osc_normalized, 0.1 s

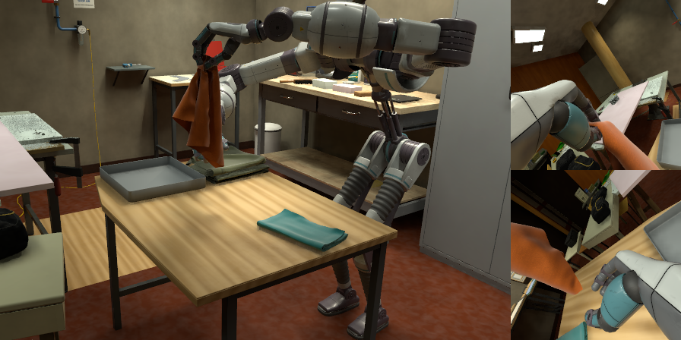R 715 -46 907, -5 97 -23, 94 -3 -33, 40, tips 21 28 153, 30 88 154, 6 88 154. L 839 106 1226, 38 -44 -82, -53 62 -58, 0, tips 23 -52 151, 28 -72 154, 6 -67 153. Base. Camera 1519 1389 1372, -53 -79 -31, -83 55 3

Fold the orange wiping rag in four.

[0.024, 0.019, 0.000, 0.039, 0.031, -0.016, 0.33, 0.000, 0.000, 0.000, 0.000, 0.000, 0.000, 0.000, 0.000, 0.000, 0.011, -0.002, 0.007, -0.002, -0.005, -0.064, 1.00, 0.000, 0.000, 0.000, 0.000, 0.000, 0.000, 0.000, 0.000, 0.000, 0.000, 0.000, 0.000]
